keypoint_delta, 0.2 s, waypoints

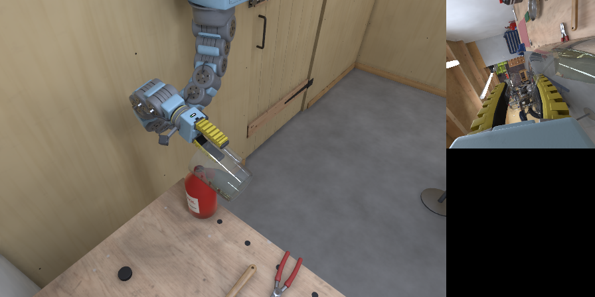R -12 532 537, 72 25 -65, -19 97 16, 45. Camera 874, -1 70 72, 100 2 0

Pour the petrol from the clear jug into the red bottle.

R499499501498507502502489498
